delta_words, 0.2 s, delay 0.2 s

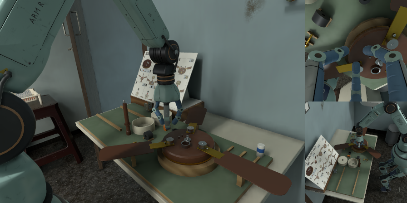R 31 317 620, 0 100 -1, 80 0 -61, 32, tips 0 -24 146, 21 12 146, -21 12 146. Base. Camera 1198, -3 35 94, 100 8 0

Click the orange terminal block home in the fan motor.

R right 2 down 31 away 100 ccw 13 close 1i500500500m500500500 B500500500
